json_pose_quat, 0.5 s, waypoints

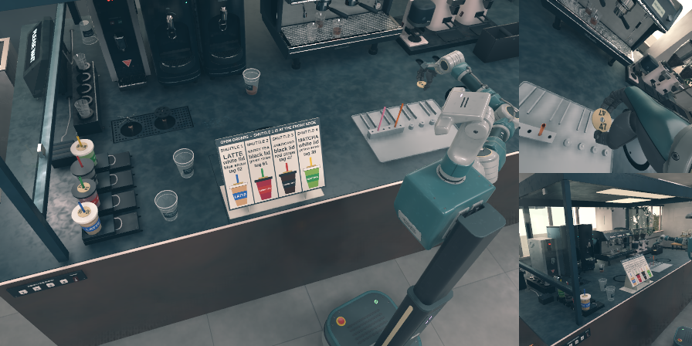R 630 -529 256, 3 0 -100, 94 -35 3, 43, tips 15 18 124, 24 76 125, 6 75 125, -10 41 61, -21 40 55. Base. Camera -368 832 1438, 57 -30 -77, -47 -88 0
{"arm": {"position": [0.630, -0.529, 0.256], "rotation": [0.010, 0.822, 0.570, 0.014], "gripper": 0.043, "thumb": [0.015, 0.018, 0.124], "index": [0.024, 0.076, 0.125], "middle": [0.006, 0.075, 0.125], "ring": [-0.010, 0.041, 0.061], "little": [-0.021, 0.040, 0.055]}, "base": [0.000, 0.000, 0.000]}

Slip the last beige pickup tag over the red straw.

{"arm": {"position": [0.631, -0.528, 0.256], "rotation": [0.010, 0.822, 0.570, 0.013], "gripper": 0.028, "thumb": [0.015, 0.022, 0.123], "index": [0.024, 0.073, 0.125], "middle": [0.006, 0.073, 0.125], "ring": [-0.010, 0.040, 0.061]}, "base": [0.026, 0.055, 0.038]}
